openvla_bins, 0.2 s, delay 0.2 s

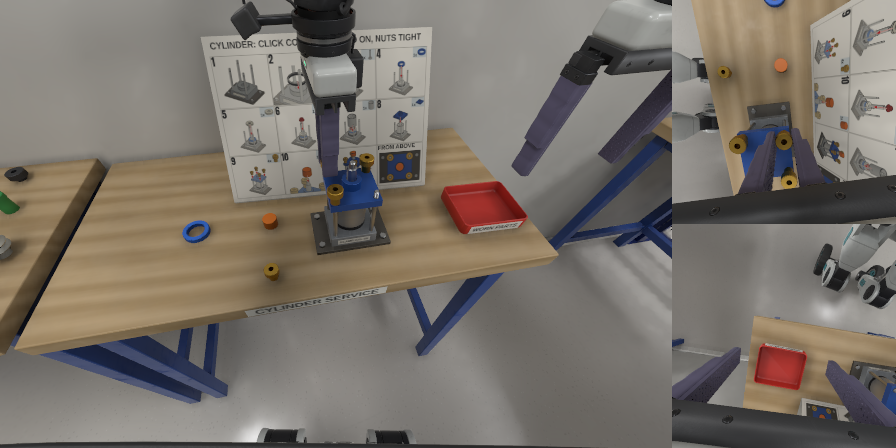R 316 -90 370, 0 64 77, -98 15 -13, 128. L -13 -101 450, 0 64 77, -21 -75 62, 23. Base. Head 0 50. Camera 424, 0 -64 -77

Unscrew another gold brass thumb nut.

128 128 128 128 128 128 255 128 128 128 128 128 127 76 128 128 128 128 128
